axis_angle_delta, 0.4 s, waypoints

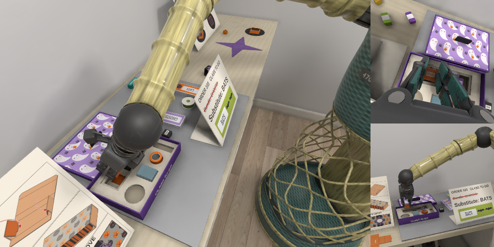R 927 105 90, 47 -26 -84, -49 -87 0, 27. Base. Camera 760 438 561, -7 -70 -71, -99 12 -2

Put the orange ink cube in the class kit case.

position: 0.0 -0.1 -0.3; rotation: 0.98 0.16 0.08 0.1; gripper: 0.0
base: 0.0 0.0 0.0
